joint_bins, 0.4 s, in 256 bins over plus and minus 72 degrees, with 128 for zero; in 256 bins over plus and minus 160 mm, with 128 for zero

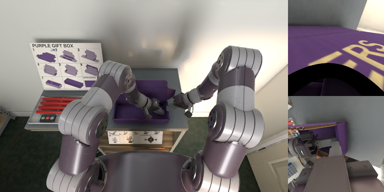R joints 14 37 24 105 66 42 -77, 417 -140 73, 7 61 -79, 5 -80 -60, 0. L joints -21 45 33 86 95 42 -69, 415 -105 27, 0 -71 -70, -1 -70 71, 0. Torso joints 705. Base. Head 0 55. Camera 14 1 770, 57 0 -82, 0 -100 0

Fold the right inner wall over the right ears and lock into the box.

130 134 128 123 128 134 126 0 125 128 127 127 129 127 131 0 128 128 128 128 128 128
